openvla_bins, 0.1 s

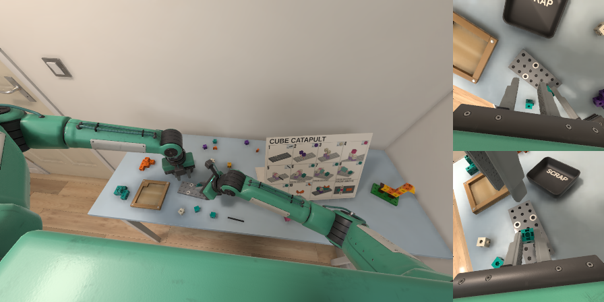R -114 155 711, -67 22 71, 46 -62 63, 19. L -179 106 686, -1 63 78, 96 -22 18, 32. Base. Head 6 50. Camera 1487, 0 -64 -77

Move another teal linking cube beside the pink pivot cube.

139 129 122 109 135 147 0 128 128 128 128 128 128 74 128 128 128 128 128
